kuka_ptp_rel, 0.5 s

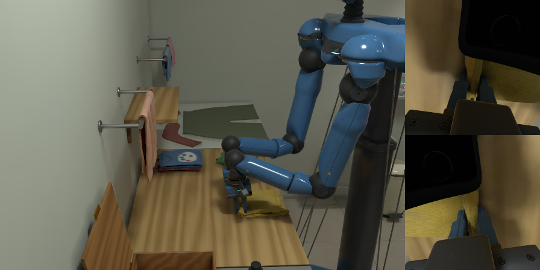R joints -23 5 102 7 -113 -62, 404 -54 20, -14 6 -99, 99 -4 -14, 20. L joints -22 6 101 6 -113 -69, 408 59 20, -15 -5 -99, -99 5 14, 20. Torso joints 677. Base. Camera 663 1422 901, -7 -92 -38, -100 8 -1

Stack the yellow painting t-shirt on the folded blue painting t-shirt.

R: PTP_REL {A1 -0.60, A2 -1.17, A3 1.63, A4 0.12, A5 -0.21, A6 0.64}
R: GRIP(4.9)
L: PTP_REL {A1 -0.41, A2 -1.18, A3 1.81, A4 0.08, A5 -0.42, A6 0.40}
L: GRIP(4.2)
